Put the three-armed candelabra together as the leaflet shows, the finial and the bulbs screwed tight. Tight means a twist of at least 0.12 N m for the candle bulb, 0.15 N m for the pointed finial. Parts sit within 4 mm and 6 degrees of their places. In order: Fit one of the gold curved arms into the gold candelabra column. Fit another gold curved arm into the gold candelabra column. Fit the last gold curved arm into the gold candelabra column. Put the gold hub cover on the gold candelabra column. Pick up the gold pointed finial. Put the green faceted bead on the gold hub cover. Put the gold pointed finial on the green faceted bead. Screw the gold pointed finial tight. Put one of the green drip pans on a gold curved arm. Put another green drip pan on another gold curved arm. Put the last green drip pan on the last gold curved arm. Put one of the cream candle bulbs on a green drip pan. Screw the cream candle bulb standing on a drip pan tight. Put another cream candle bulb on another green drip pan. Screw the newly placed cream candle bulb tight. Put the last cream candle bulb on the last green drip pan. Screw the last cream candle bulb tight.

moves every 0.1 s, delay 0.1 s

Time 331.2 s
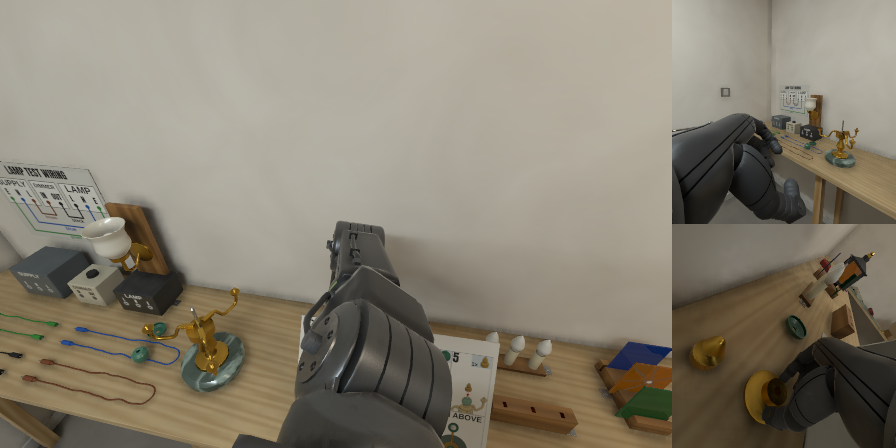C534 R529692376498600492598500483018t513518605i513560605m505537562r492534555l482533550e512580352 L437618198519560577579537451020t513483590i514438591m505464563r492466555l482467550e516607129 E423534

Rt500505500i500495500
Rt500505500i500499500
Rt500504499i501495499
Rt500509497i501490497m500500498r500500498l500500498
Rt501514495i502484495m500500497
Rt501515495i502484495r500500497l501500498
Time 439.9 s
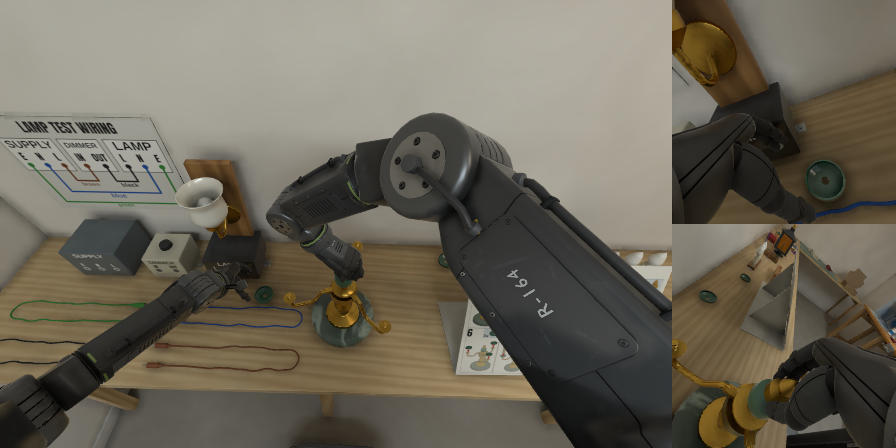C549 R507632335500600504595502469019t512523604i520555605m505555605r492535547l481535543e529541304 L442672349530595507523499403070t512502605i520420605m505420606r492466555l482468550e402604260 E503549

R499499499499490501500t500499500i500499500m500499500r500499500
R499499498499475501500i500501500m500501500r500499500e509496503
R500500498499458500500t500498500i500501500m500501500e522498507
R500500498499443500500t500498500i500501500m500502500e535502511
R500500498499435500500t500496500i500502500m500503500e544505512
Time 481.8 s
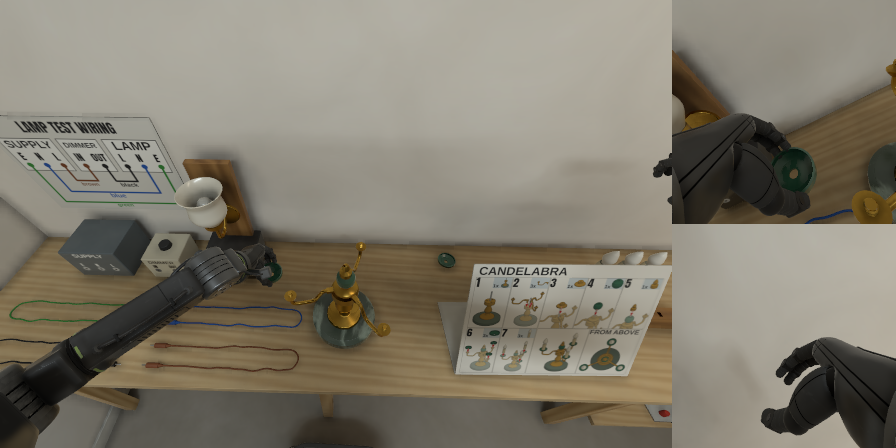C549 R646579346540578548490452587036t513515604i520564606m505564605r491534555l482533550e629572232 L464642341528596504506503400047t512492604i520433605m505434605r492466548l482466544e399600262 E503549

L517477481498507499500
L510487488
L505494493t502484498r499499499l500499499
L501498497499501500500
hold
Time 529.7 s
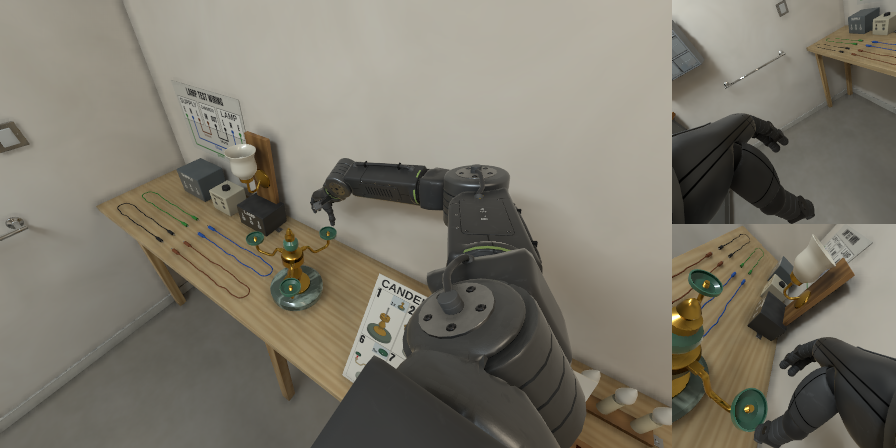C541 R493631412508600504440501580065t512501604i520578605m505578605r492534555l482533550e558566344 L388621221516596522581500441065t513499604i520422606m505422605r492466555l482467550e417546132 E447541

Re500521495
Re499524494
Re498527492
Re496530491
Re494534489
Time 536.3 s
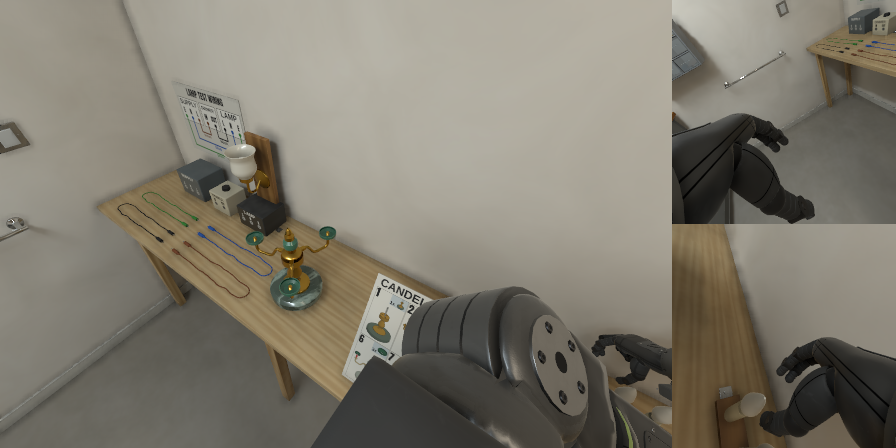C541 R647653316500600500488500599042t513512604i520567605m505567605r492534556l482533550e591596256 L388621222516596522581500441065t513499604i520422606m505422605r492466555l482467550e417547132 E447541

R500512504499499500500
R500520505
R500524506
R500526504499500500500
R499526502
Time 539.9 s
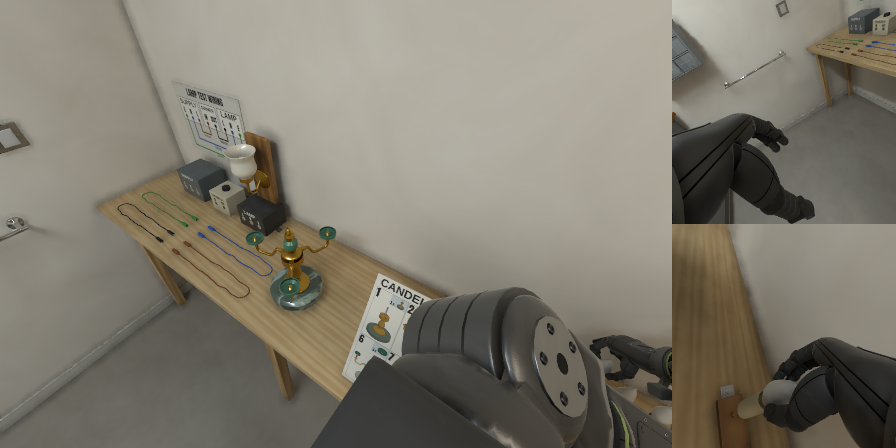C541 R647657318500600499488501599024t513520604i520556605m505557605r492534549l482534544e591597259 L388621222516596522581500441065t513499604i520422606m505422605r492466555l482467550e417547132 E447541

R499480500
hold
hold
hold
hold
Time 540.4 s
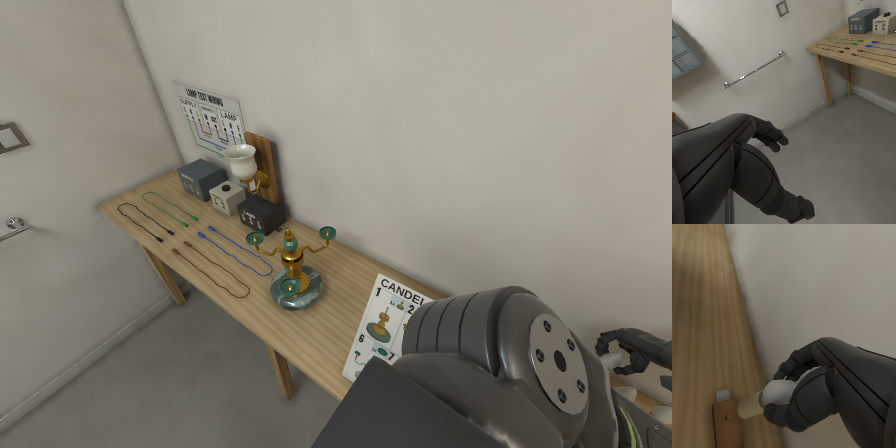C541 R647650318500600499488501599024t513520604i520556605m505557605r492535548l482535543e592595256 L388621222516596522581500441065t513499604i520422606m505422605r492466555l482467550e417547132 E447541

R495495505501500501500
R490490509503500502500
R481482516505500503500
R474476522507500504500
R466468529509499506500
R459462534510499507500r500501499l500500499
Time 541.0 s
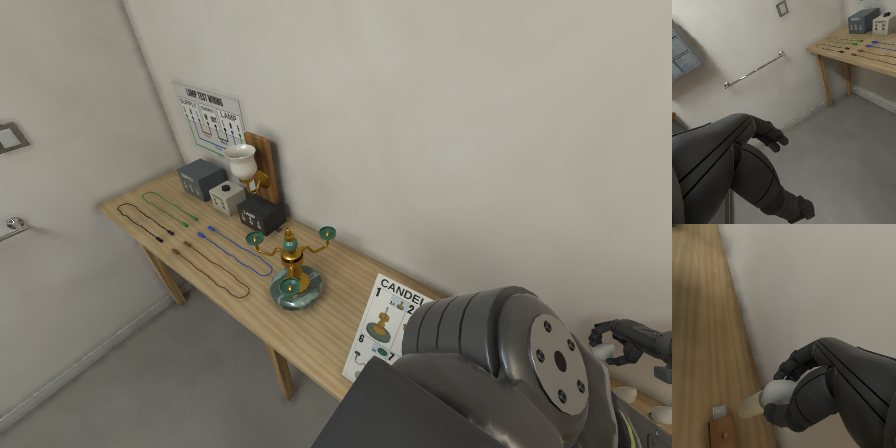C541 R643646321498600502488497599024t513520604i520556605m505557605r492535548l482535543e590595254 L388621222516596522581500441065t513499604i520422606m505422605r492466555l482467550e417547132 E447541

R454458538511499508500e490510496
R450456540512498508500
R447456540511497506500
R444458540510496504500
R441460539509494502500
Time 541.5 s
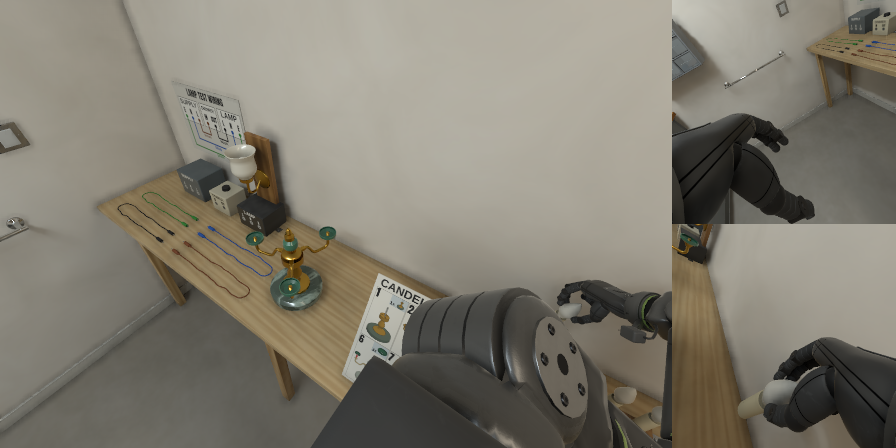C541 R626631336489598516487482598024t513520604i520556605m505557605r492535547l482535543e587599252 L388621222516596522581500441065t513499604i520422606m505422605r492466555l482467550e417547132 E447541

R438463538509492500500
R435466537508490497500
R433468536507489495500
R431470535506488493500
R430471534505488492500
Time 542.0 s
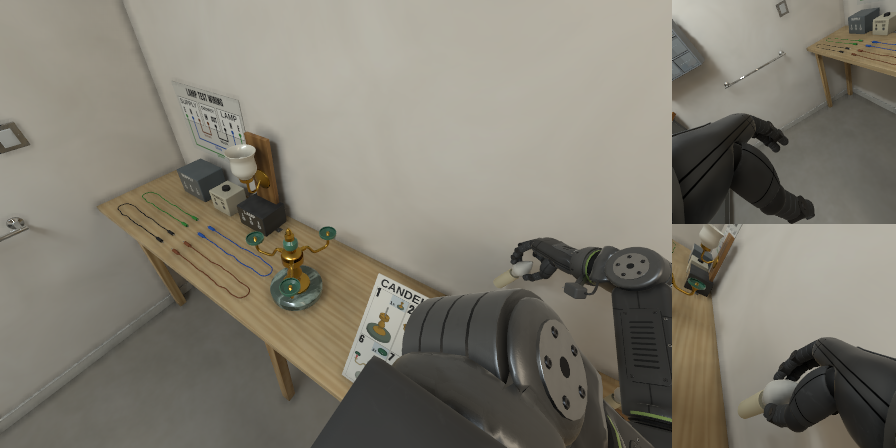C541 R599614352488596527476471593024t513520604i520556605m505557605r492535547l482535542e586601255 L388621222516596522581500441065t513499604i520422606m505422605r492466555l482467550e417547132 E447541

R430471534505488492500
R430472534505487492500
R430474536504486493500e509498549
R431478538503484494500
R432482540501482497500
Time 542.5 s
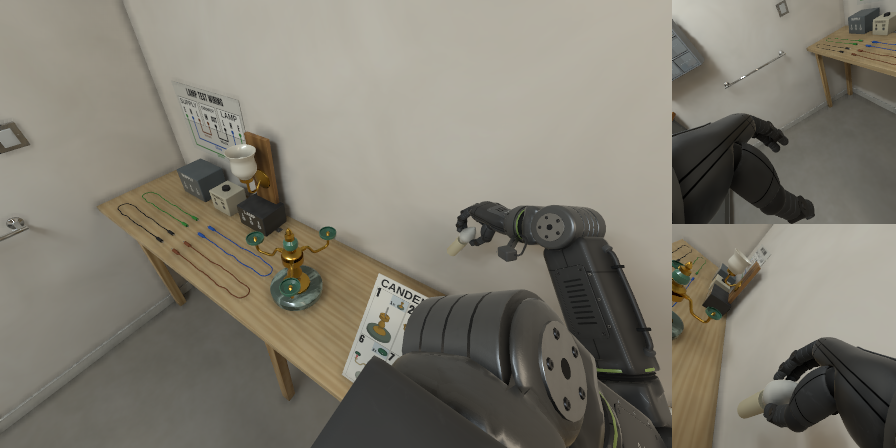C541 R571603366493595531458469585024t513520604i520556605m505557605r492535547l482535542e590601268 L388621222516596522581500441065t513499604i520422606m505422605r492466555l482467550e417547132 E447541

R433487543499480499500
R434492545496478501500
R435497547495476503500
R437502548493475504500
R438507547493475503500
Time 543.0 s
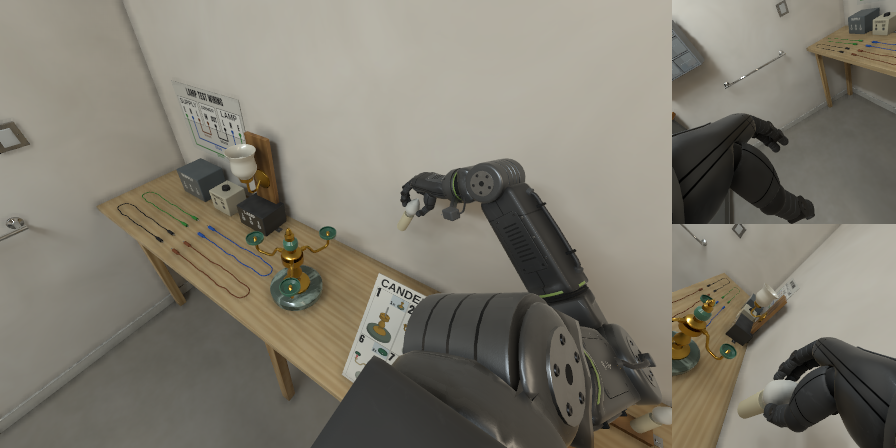C541 R543598383487596526435472571024t513520604i520556605m505557605r492535547l482535542e590595295 L388621221516596522581500441065t513499604i520422606m505422605r492466555l482467550e417547132 E447541

R441512545492477501500
R443516542493478498500
R446519538494480496500
R450522534495481493500
R458521529497485492500e468452549
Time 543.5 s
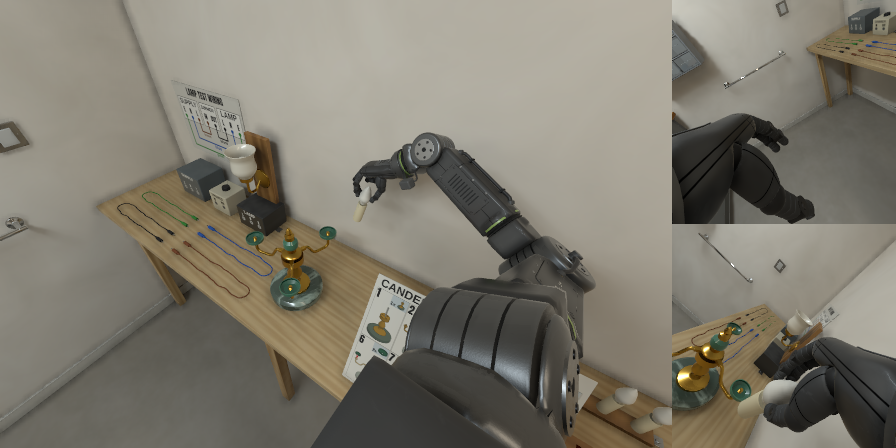C541 R518604400481598508415479548024t513520604i520556605m505557605r492535547l482535542e581583323 L388621221516596522581500441065t513499604i520422606m505422605r492466555l482467550e417547132 E447541

R468520524498488492500e467461540
R477518521499491492500e462485531
R477519521499491491500
R472521521499490490500
R470519517499490491500
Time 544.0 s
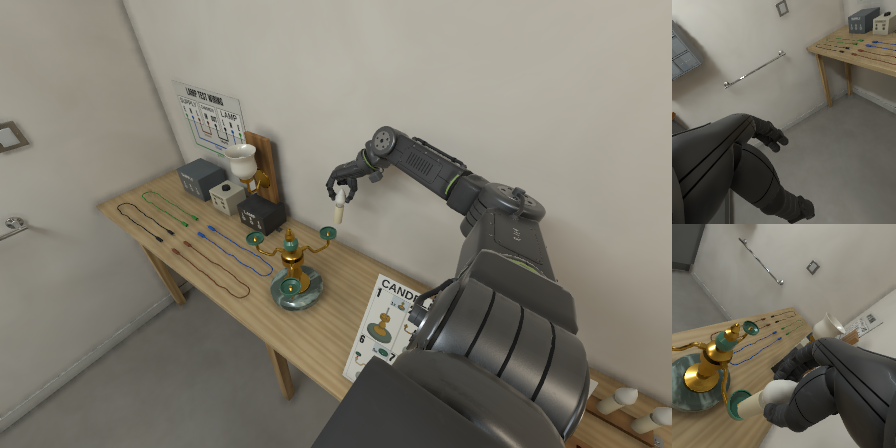C541 R504613409491600501406491533024t513520604i520556605m505557605r492535547l482535542e566572339 L388621221516596522581500441065t513499604i520422606m505422605r492466555l482467550e417546132 E447541

R473515513499491492500
R482508507
hold
hold
hold
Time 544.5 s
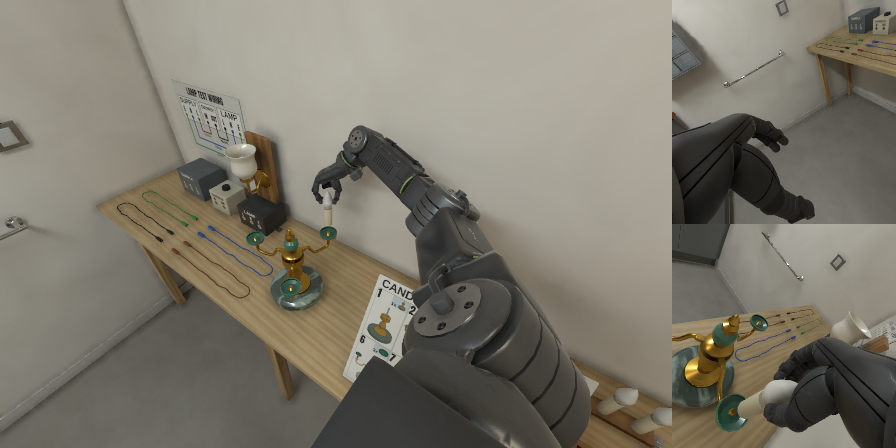C541 R496619414501600498403501523024t513520604i520556605m505557605r492535547l482535542e548576344 L388621221516596522581500441065t513499604i520422606m505422605r492466555l482467550e418546131 E447541

hold
hold
hold
hold
hold
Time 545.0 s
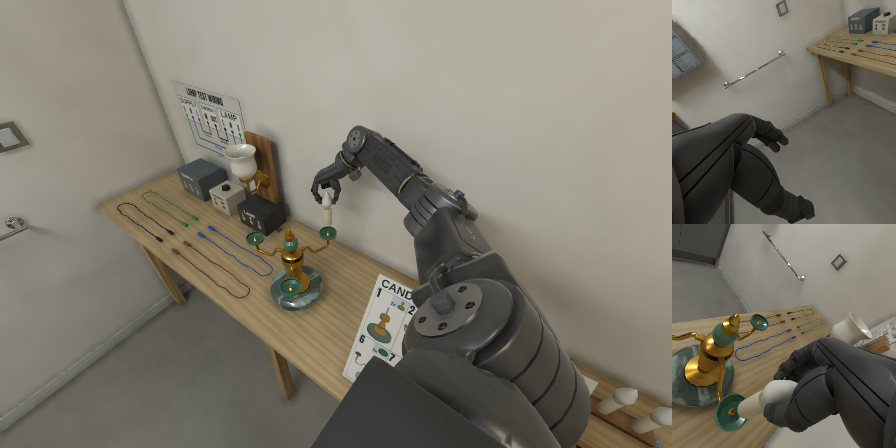C541 R495619415501600499403501523024t513520604i520556605m505557605r492535547l482535542e547576345 L388621221516596522581500441065t513499604i520422606m505422605r492466555l482467550e417546131 E447541

R501498497
hold
hold
hold
R501505497
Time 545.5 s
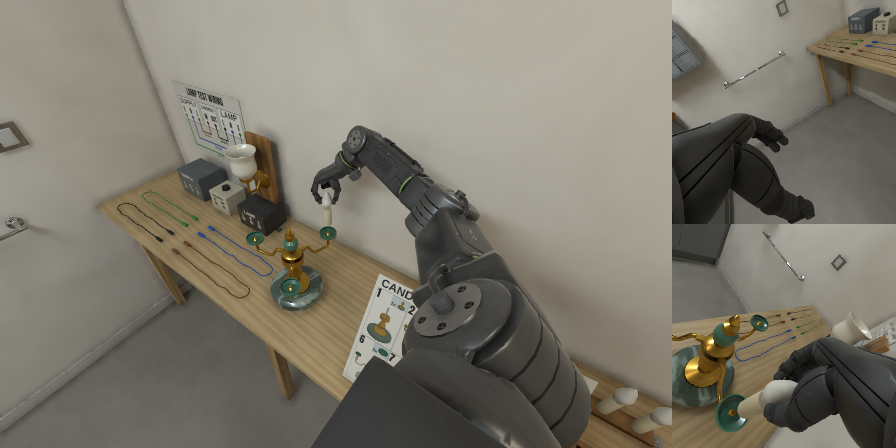C541 R495619414501600499403501523024t513520604i520556605m505557605r492535547l482535542e547576344 L388621221516596522581500441065t513499604i520422606m505422605r492466555l482467550e417546132 E447541

R501511496
R501515495
R501516495
R501514496
R500511497
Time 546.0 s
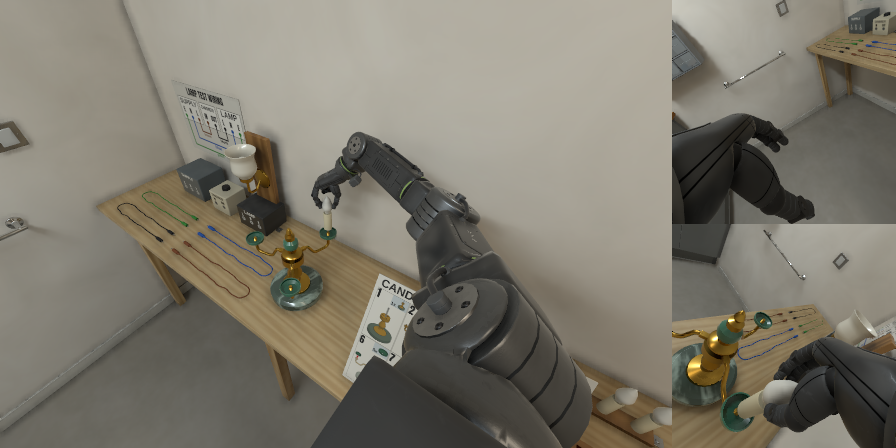C541 R495622413501600499403501523024t513520604i520556605m505557605r492535547l482535542e548578344 L388621221516596522581500441065t513499604i520422606m505422605r492466555l482467550e417546132 E447541

R500508498
R500507499
R500506499
R500505499
R501503499
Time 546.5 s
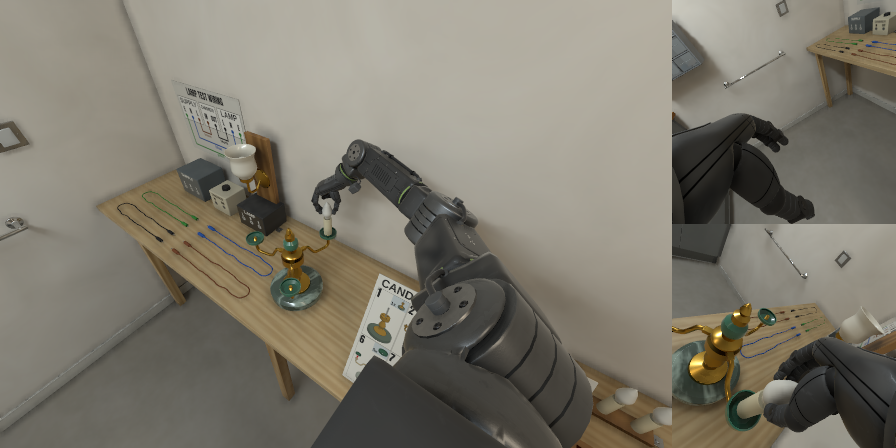C541 R495627413501600499403501523024t513520604i520556605m505557605r492535547l482535542e547580343 L388621221516596522581500441065t513499604i520422606m505422605r492466555l482467550e417546132 E447541

Ri500494499m499494499r499501500
R500502500500500499500
hold
hold
hold
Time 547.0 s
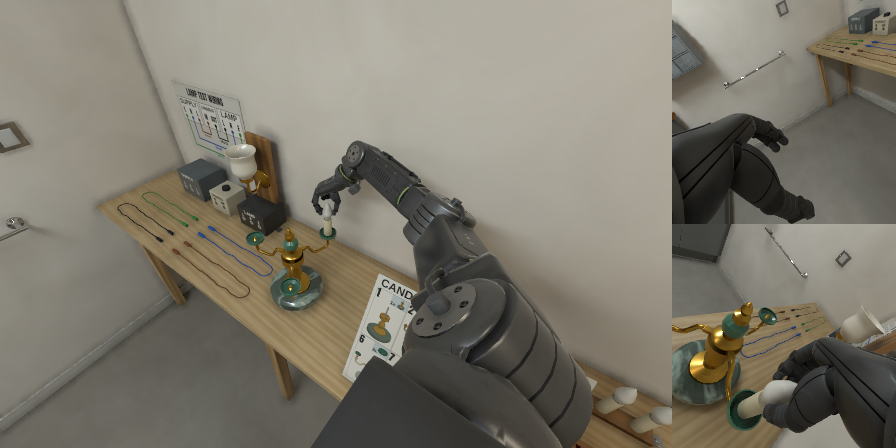C541 R495628413501600499403501523024t513519604i521556605m504556605r491536547l481535542e547580344 L388621221516596522581500441065t513499604i520422606m505422605r492466555l482467550e417547132 E447541

R501502500500511500500
R501502500500524500500
R502502499500540499500
R501502499501551500500
R501502498501558501500
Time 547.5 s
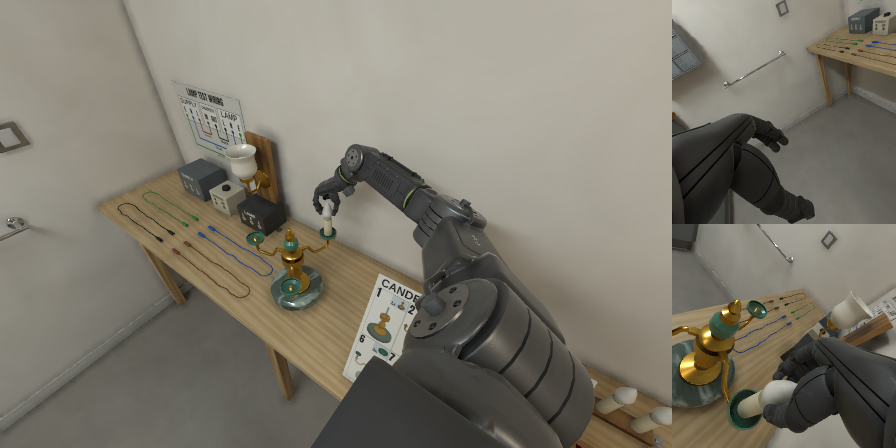C541 R495628414502600498410503543024t513519604i521556605m504556605r491536547l481535542e553580342 L388621221516596522581500441065t513499604i520422606m505422605r492466555l482467550e417547132 E447541

R500502498501561502500
R500502498501562501500
R500502498501562501500
R500502498502557500500
R500502498502550500500
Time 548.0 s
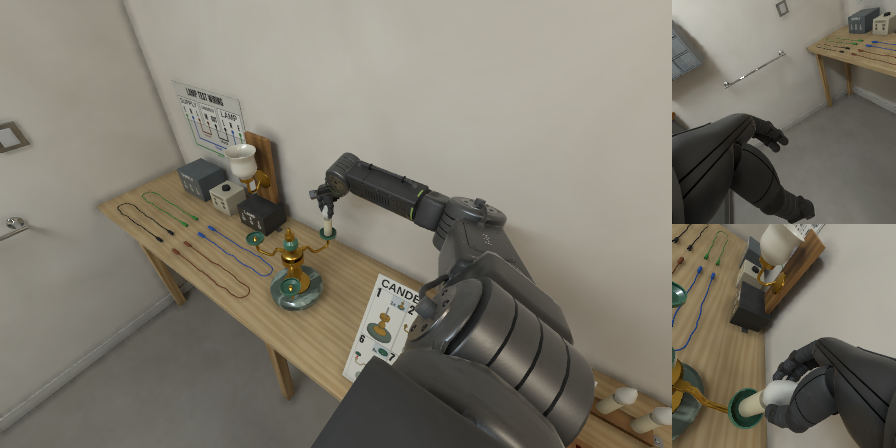C541 R495628413500600497470503595024t512520604i521556605m504558605r491536547l481535542e557580340 L388621221516596522581500441065t513499604i520422606m505422605r492466555l482467550e417547132 E447541

R500501498501534500500
hold
Rt504514497i498493498m501492497
hold
hold
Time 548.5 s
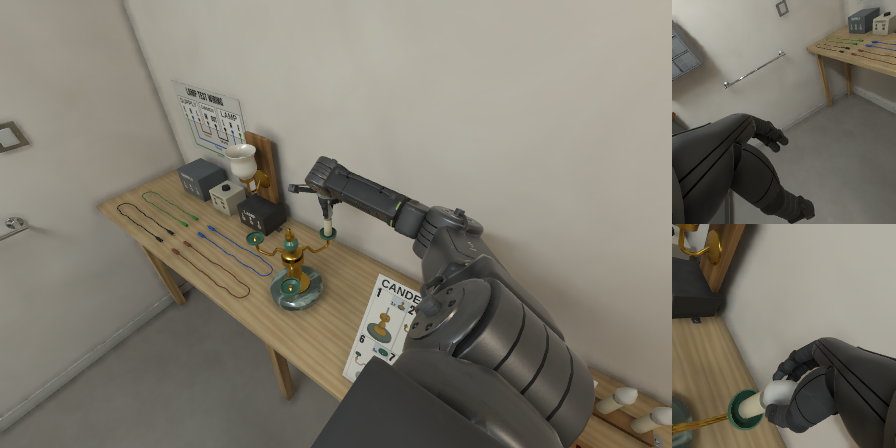C541 R495628413499600499514501599024t511520604i521556605m505558606r491536547l481535542e551584340 L388621221516596522581500441065t513499604i520422606m505422605r492466555l482467550e417546132 E447541

hold
R500502499500495500500t501507499i499496499m500496499
R500502499500487500500t499500500i500499500m499500500
R500502499500472500500t500499500i500501500m500501500
R501502498499457500500t500499500i500502500m500502500
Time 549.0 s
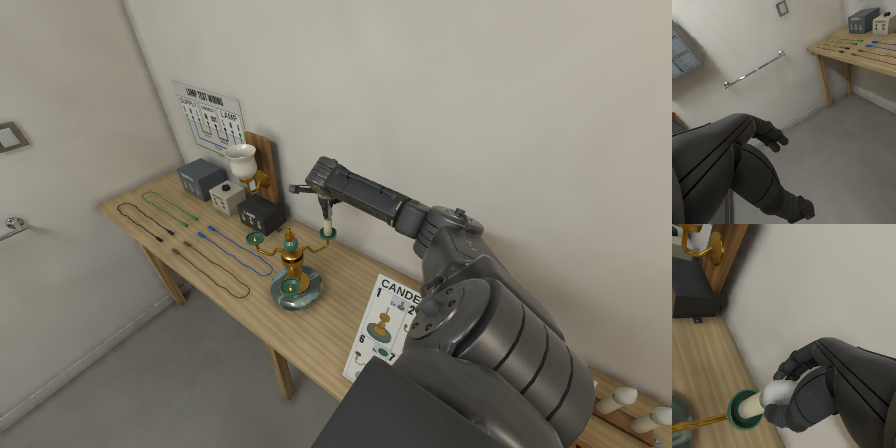C541 R495628413499600499510501599025t512519604i520557605m505558605r491536547l481535542e551584340 L388621221516596522581500441065t513499604i520422606m505422605r492466555l482467550e417547132 E447541

R501501499499446500500t500498500i500502500m501502500
R501499499500442500500t500497500i500503500m500502500
R501498500500440501500t500495500i500506500m500505500r500499503l500499503
R501497500501440501500t500497500m500504500
R501497502501440502500r500498506l501499505
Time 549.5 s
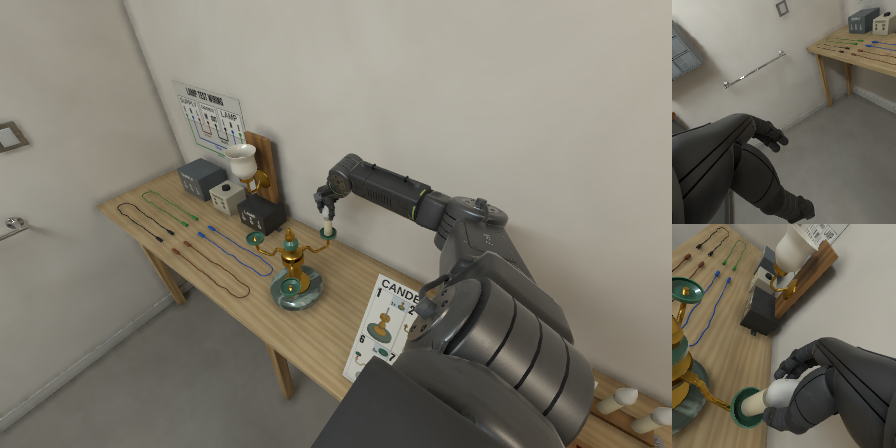C541 R495629412502600497445504583033t512516604i520561606m505562605r491536547l481534543e559578340 L388621221516596522581500441065t513499604i520422606m505422605r492466555l482467550e417546132 E447541

R501497501500441502500t501499500r500500503l501499503
R499498500500445502500r500500503
R498498499500452502500l500500501
R498498498501467502500r500500502l500500501
R499498497l500500501
